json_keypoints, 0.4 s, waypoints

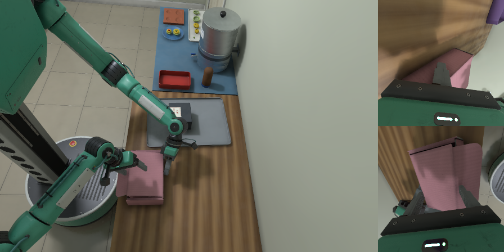R 494 -147 128, 44 9 -90, -88 -15 -45, 84. L 617 -104 51, -10 -73 -67, -8 -67 74, 0. Base. Camera 673 -495 1043, 1 55 -84, 99 12 9
{"right": {"points": [441.2, -157.7, 235.5, 539.7, -139.4, 151.3, 447.8, -155.4, 104.9]}, "left": {"points": [629.1, -16.3, 131.8, 616.3, -110.8, 58.3, 617.9, -97.4, 43.5]}, "base": [0.0, 0.0, 0.000]}

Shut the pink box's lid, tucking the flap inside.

{"right": {"points": [453.8, -155.6, 251.4, 549.8, -138.0, 164.3, 456.6, -154.2, 120.6]}, "left": {"points": [629.2, -16.5, 131.5, 616.3, -110.9, 57.9, 617.9, -97.5, 43.1]}, "base": [-0.1, 0.0, 0.000]}
